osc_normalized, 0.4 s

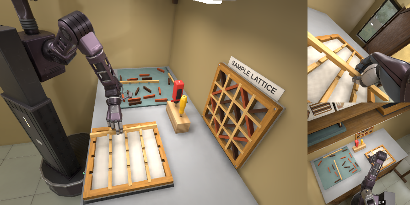R -54 -575 86, -19 -15 -97, -76 -61 24, 7, tips 12 29 105, 20 49 105, 6 50 106, -9 36 47, -18 35 42. Base. Camera -418 -901 614, 72 33 -61, 45 -89 5

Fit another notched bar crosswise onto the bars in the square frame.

[0.007, -0.006, -0.030, 0.002, -0.001, -0.015, 1.00, 0.000, 0.000, 0.000, 0.000, 0.000, 0.000, 0.000, 0.000, 0.000, 0.000, 0.000, 0.000, 0.000, 0.000, 0.000, 0.000, 0.000, 0.000]
